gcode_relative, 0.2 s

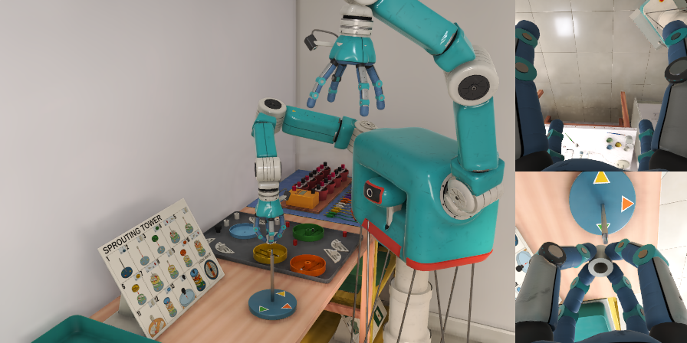R 415 -112 234, -1 0 -100, 17 99 0, 15, tips 0 -15 123, 14 0 123, 0 14 123, -14 0 123. L 395 335 716, 10 0 -100, 0 -100 0, 126, tips 0 73 123, 73 0 123, 0 -73 123, -73 0 123. Base. Camera 839 1264 916, -26 -91 -31, -96 28 -2

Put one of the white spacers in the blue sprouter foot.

T1 G91 G1 X1.0 Y2.6 Z-10.8 A0.0 B0.0 C0.0 S0.7
